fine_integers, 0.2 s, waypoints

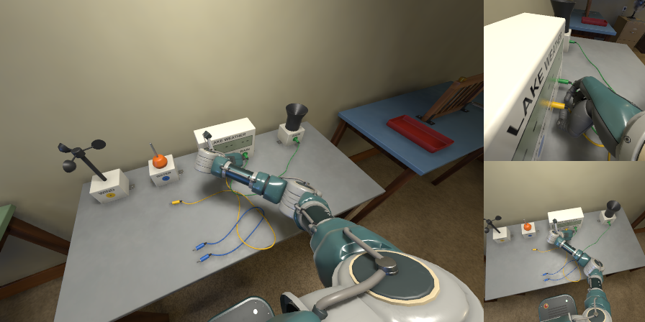R 634 -209 41, 50 -9 -86, -17 -99 0, 9, tips 16 30 107, 18 64 108, 7 44 65, -10 42 58, -22 41 52. Base. Head -24 48. Camera 127 -35 647, 61 -27 -74, -41 -91 0
63420,-20916,4104,29769,-2509,8124,887,1648,3023,10675,1785,6393,10786,662,4426,6514,-1027,4207,5753,-2179,4062,5214,0,0,0,-4183,8355

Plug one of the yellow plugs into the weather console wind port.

59732,-21020,6484,29770,-2535,8082,1172,1753,2838,10574,1722,6697,10739,662,4324,7225,-1032,4081,6259,-2121,3963,5716,17,-5,-3,-4183,8350
